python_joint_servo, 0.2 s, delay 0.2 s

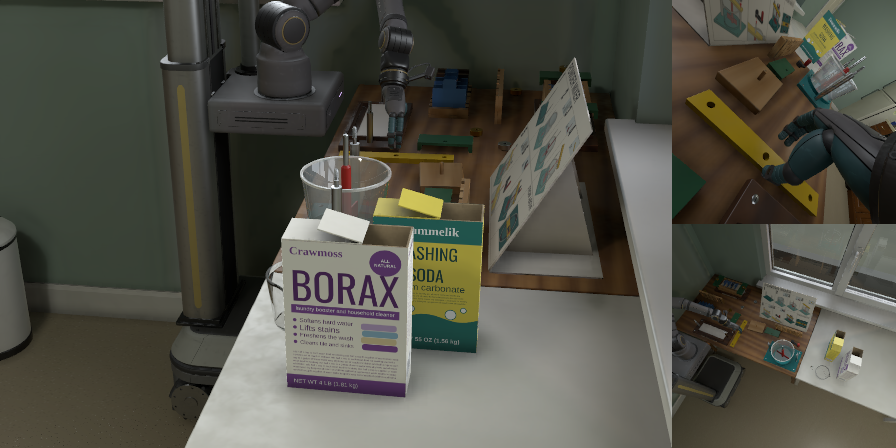R joints -43 57 -79 128 52 27 24, 360 -244 46, 0 -1 -100, 3 -100 1, 41, tips 13 12 104, 17 66 105, 3 66 105. Torso joints 485. Base. Camera 587 -2327 821, -16 89 -42, 99 17 -1
arm.servo_j([-0.757, 1.002, -1.387, 2.228, 0.908, 0.480, 0.419])
arm.gripper.move(0.041)
arm.move_thumb(0.013, 0.012, 0.104)
arm.move_index(0.017, 0.066, 0.105)
arm.move_middle(0.003, 0.066, 0.105)
torso.move(0.485)
base.move(0.000, 0.000, 0.000)

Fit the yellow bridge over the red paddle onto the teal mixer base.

arm.servo_j([-0.676, 1.003, -1.256, 2.222, 0.968, 0.386, 0.395])
arm.move_middle(0.003, 0.065, 0.105)
